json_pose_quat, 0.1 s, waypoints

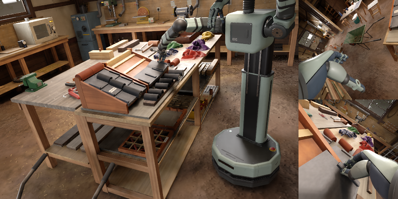R 263 -647 931, 11 -34 -93, -86 -50 9, 6, tips 14 28 105, 18 46 106, 3 46 106, -10 46 103. L 518 118 1314, 0 0 -100, -100 0 0, 81, tips 13 10 103, 18 -89 104, 3 -89 105, -11 -90 102. Base. Camera 1429 808 1516, -51 -74 -44, -78 61 -14
{"right": {"position": [0.263, -0.647, 0.931], "rotation": [0.126, 0.856, -0.483, 0.133], "gripper": 0.006, "thumb": [0.014, 0.028, 0.105], "index": [0.018, 0.046, 0.106], "middle": [0.003, 0.046, 0.106], "ring": [-0.010, 0.046, 0.103]}, "left": {"position": [0.518, 0.118, 1.314], "rotation": [0.000, -0.707, 0.707, 0.001], "gripper": 0.081, "thumb": [0.013, 0.010, 0.103], "index": [0.018, -0.089, 0.104], "middle": [0.003, -0.089, 0.105], "ring": [-0.011, -0.090, 0.102]}, "base": [0.000, 0.000, 0.000]}

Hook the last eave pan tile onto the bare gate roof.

{"right": {"position": [0.260, -0.642, 0.922], "rotation": [0.136, 0.855, -0.474, 0.158], "gripper": 0.000, "thumb": [0.017, 0.068, 0.081], "index": [0.015, 0.018, 0.090], "middle": [0.004, 0.031, 0.098], "ring": [-0.009, 0.039, 0.100]}, "left": {"position": [0.519, 0.117, 1.313]}}
